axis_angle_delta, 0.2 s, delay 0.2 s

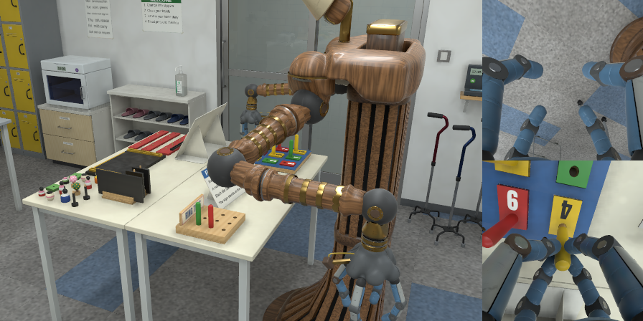R 637 -597 902, 1 1 -100, 57 82 1, 15, tips 0 -17 178, 17 0 178, 0 18 178, -18 0 178. L -225 737 996, 0 0 -100, 97 -23 0, 80, tips 0 49 179, 49 0 179, 0 -50 179, -50 0 179. Base. Camera -312 1719 1755, 37 -85 -37, -92 -40 1

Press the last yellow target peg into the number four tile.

right position: 0.0 0.1 -0.6; rotation: -0.79 -0.47 0.39 0.1; gripper: 0.1; thumb: 0.0 1.9 -1.2; index: -3.0 0.1 -2.1; middle: 0.1 -3.0 -2.1; ring: 3.1 -0.1 -2.1
left position: 0.0 0.0 0.0; gripper: 8.0; thumb: 0.0 0.0 0.1; index: 0.0 0.0 0.0; middle: 0.0 0.0 0.0; ring: 0.0 0.0 0.0
base: 0.0 0.0 0.0
